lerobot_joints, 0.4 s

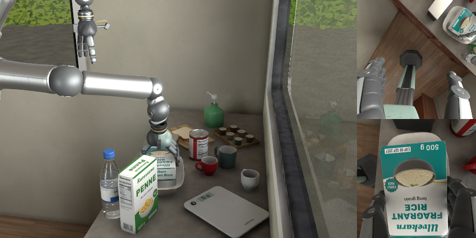R joints 93 49 -109 57 -67 24 125, 643 -429 1042, 11 26 -96, 92 -39 0, 122, tips 0 -74 145, 23 66 147, 0 66 147, -23 66 147. L joints 151 -11 -123 79 -54 67 -87, 477 -98 1388, 0 0 -100, 0 -100 0, 126, tips 0 76 145, 23 -74 147, 0 -74 147, -23 -74 147. Torso joints 888. Camera 172 -1620 1715, 39 84 -37, 91 -42 0
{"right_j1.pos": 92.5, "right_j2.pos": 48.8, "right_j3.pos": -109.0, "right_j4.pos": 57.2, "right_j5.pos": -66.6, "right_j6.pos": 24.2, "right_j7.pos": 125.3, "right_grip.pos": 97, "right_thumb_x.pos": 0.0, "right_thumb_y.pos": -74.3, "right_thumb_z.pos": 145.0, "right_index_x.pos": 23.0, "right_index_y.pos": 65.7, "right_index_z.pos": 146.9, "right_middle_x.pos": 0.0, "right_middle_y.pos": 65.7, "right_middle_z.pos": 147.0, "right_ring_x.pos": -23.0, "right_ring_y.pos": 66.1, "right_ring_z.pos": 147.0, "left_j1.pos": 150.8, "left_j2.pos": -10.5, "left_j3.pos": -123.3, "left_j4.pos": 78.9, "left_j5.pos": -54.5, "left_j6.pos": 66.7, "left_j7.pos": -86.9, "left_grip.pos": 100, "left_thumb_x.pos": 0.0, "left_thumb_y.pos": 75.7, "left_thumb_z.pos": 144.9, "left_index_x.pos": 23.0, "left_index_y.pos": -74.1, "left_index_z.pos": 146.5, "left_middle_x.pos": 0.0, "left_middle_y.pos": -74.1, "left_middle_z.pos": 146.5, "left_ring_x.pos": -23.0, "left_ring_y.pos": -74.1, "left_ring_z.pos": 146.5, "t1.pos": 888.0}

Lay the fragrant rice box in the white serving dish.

{"right_j1.pos": 91.3, "right_j2.pos": 48.6, "right_j3.pos": -108.9, "right_j4.pos": 56.5, "right_j5.pos": -65.7, "right_j6.pos": 24.6, "right_j7.pos": 124.7, "right_grip.pos": 85, "right_thumb_x.pos": 0.0, "right_thumb_y.pos": -51.6, "right_thumb_z.pos": 151.4, "right_index_x.pos": 23.0, "right_index_y.pos": 51.0, "right_index_z.pos": 149.2, "right_middle_x.pos": 0.0, "right_middle_y.pos": 52.1, "right_middle_z.pos": 149.3, "right_ring_x.pos": -23.0, "right_ring_y.pos": 55.4, "right_ring_z.pos": 149.2, "left_j1.pos": 150.8, "left_j2.pos": -10.4, "left_j3.pos": -123.2, "left_j4.pos": 79.1, "left_j5.pos": -54.5, "left_j6.pos": 66.6, "left_j7.pos": -86.8, "left_grip.pos": 100, "left_thumb_x.pos": 0.0, "left_thumb_y.pos": 75.7, "left_thumb_z.pos": 144.9, "left_index_x.pos": 23.0, "left_index_y.pos": -74.1, "left_index_z.pos": 146.5, "left_middle_x.pos": 0.0, "left_middle_y.pos": -74.1, "left_middle_z.pos": 146.5, "left_ring_x.pos": -23.0, "left_ring_y.pos": -74.1, "left_ring_z.pos": 146.5, "t1.pos": 888.1}
